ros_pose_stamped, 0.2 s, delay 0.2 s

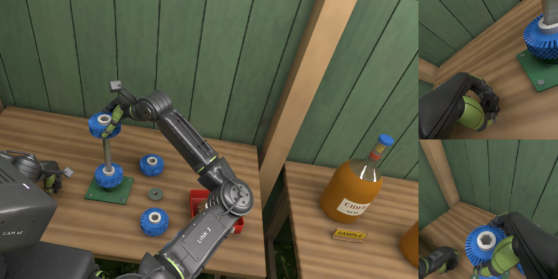R 521 3 1062, -18 59 -78, 95 30 1, 81, tips 13 1 125, 21 97 126, 4 97 125, -12 93 122, -27 93 108. L 453 167 805, 0 0 -100, -98 -22 0, 24, tips 14 -27 124, 26 -66 126, 4 -66 125, -10 -43 56, -22 -42 51. Base. Camera -165 -291 1674, 75 -1 -66, 12 -98 15
right_pose: {position: {x: 0.5206, y: 0.0031, z: 1.0618}, orientation: {x: -0.557, y: -0.763, z: -0.197, w: 0.264}}
right_gripper: {position: 0.0807}
right_thumb: {thumb_x: 0.0134, thumb_y: 0.0013, thumb_z: 0.1249}
right_index: {index_x: 0.0206, index_y: 0.0966, index_z: 0.1257}
right_middle: {middle_x: 0.0037, middle_y: 0.0973, middle_z: 0.1253}
right_ring: {ring_x: -0.0125, ring_y: 0.0928, ring_z: 0.1217}
right_little: {little_x: -0.0273, little_y: 0.0935, little_z: 0.1076}
left_pose: {position: {x: 0.4533, y: 0.1666, z: 0.8050}, orientation: {x: 0.781, y: -0.625, z: -0.001, w: 0.000}}
left_gripper: {position: 0.0240}
left_thumb: {thumb_x: 0.0137, thumb_y: -0.0270, thumb_z: 0.1241}
left_index: {index_x: 0.0259, index_y: -0.0660, index_z: 0.1259}
left_middle: {middle_x: 0.0041, middle_y: -0.0661, middle_z: 0.1251}
left_ring: {ring_x: -0.0103, ring_y: -0.0430, ring_z: 0.0555}
left_little: {little_x: -0.0220, little_y: -0.0421, little_z: 0.0506}
base: {forward: 0.0000, left: 0.0000, turn_left: 0.000}

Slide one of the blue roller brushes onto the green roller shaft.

right_pose: {position: {x: 0.5206, y: 0.0025, z: 1.0154}, orientation: {x: -0.557, y: -0.763, z: -0.197, w: 0.264}}
right_gripper: {position: 0.0659}
right_thumb: {thumb_x: 0.0153, thumb_y: 0.0482, thumb_z: 0.1179}
right_index: {index_x: 0.0199, index_y: 0.0695, index_z: 0.1258}
right_middle: {middle_x: 0.0039, middle_y: 0.0817, middle_z: 0.1244}
right_ring: {ring_x: -0.0121, ring_y: 0.0852, ring_z: 0.1219}
right_little: {little_x: -0.0273, little_y: 0.0935, little_z: 0.1079}
left_pose: {position: {x: 0.4533, y: 0.1667, z: 0.8052}, orientation: {x: 0.781, y: -0.625, z: -0.002, w: 0.000}}
left_gripper: {position: 0.0092}
left_thumb: {thumb_x: 0.0141, thumb_y: -0.0489, thumb_z: 0.1171}
left_index: {index_x: 0.0212, index_y: -0.0535, index_z: 0.1221}
left_middle: {middle_x: 0.0059, middle_y: -0.0499, middle_z: 0.1181}
left_ring: {ring_x: -0.0105, ring_y: -0.0433, ring_z: 0.0553}
left_little: {little_x: -0.0212, little_y: -0.0412, little_z: 0.0512}
base: {forward: -0.0001, left: -0.0001, turn_left: 0.000}
